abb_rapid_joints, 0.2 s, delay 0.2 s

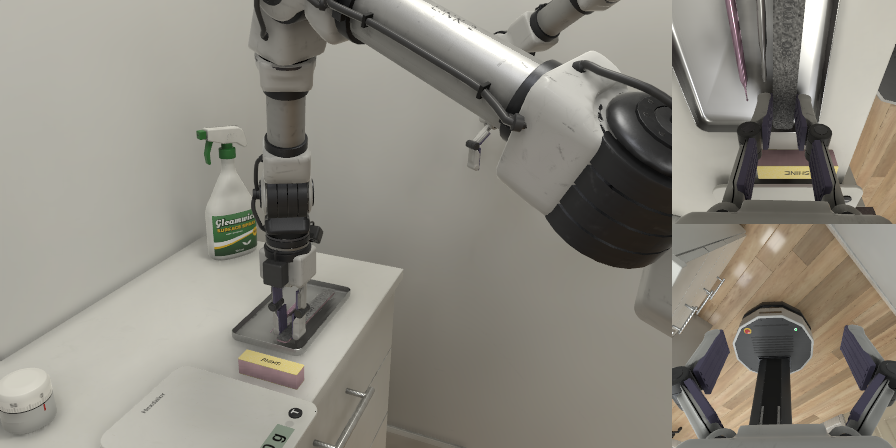R joints 125 -17 68 11 -56 8, 660 -97 199, 0 0 -100, 0 -100 0, 96. L joints 120 22 103 -36 -19 -32, 517 377 29, 0 0 -100, -73 -68 0, 19. Torso joints 676. Camera -212 604 511, 85 -36 -38, -38 -93 1
T_ROB_R: MoveAbsJ [124.9,-16.8,68.0,11.4,-56.2,7.5], vmax, fine, tool0;
T_ROB_R: g_MoveTo 96.0;
T_ROB_L: MoveAbsJ [120.5,22.3,102.8,-35.9,-18.8,-32.2], vmax, fine, tool0;
T_ROB_L: g_MoveTo 19.4;
Set_torso [675.7];

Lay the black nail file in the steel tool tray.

T_ROB_L: MoveAbsJ [118.9,22.1,102.1,-35.6,-17.8,-32.4], vmax, fine, tool0;
T_ROB_L: g_MoveTo 15.0;
